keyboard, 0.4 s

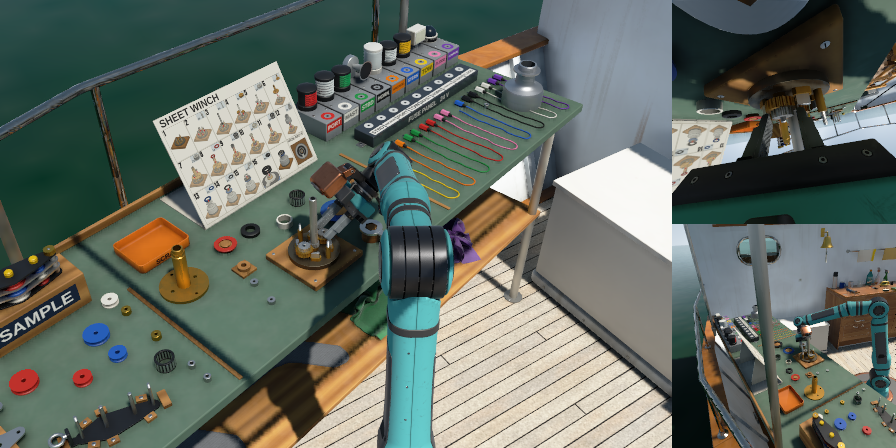R -30 1100 1297, -70 61 -37, 47 0 -88, 35. Base. Camera 1168, 0 64 77, 100 0 0

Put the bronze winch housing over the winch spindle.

> r76 w1 l1 z12
